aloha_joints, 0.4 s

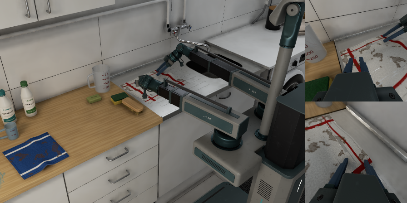R joints 3 158 158 36 -66 -61, 870 -92 16, 44 51 -74, 76 -64 1, 51. L joints 8 57 64 41 -41 -49, 758 162 75, 81 -32 -50, -37 -93 0, 20. Torso joints 549. Camera -625 1175 1073, 65 -53 -55, -63 -78 0
[0.133, 0.057, 0.064, 0.712, -0.715, -0.851, 0.25, 0.060, 0.158, 0.158, 0.622, -1.152, -1.071, 0.63, 0.549]

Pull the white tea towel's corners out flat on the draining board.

[0.133, 0.057, 0.064, 0.713, -0.714, -0.851, 0.25, 0.063, 0.158, 0.158, 0.635, -1.152, -1.075, 0.62, 0.548]
